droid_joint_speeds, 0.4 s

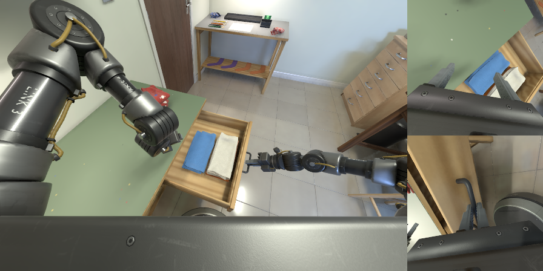R joints 49 60 -98 102 -12 5 -44, 430 -245 694, 25 70 -67, -23 -63 -74, 10. L joints 106 5 -129 137 -73 -41 62, 454 149 876, 54 0 -84, 28 -94 19, 90. Torso joints 697. Base. Head 0 54. Camera 122 0 1383, 58 0 -81, 0 -100 0

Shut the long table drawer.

[0.01, -0.04, 0.01, 0.01, -0.02, -0.05, 0.03, 1.00, 0.00, 0.01, 0.00, 0.00, 0.00, -0.01, -0.01, 0.18, 0.000, 0.000, 0.000, 0.000, 0.00, 0.00]
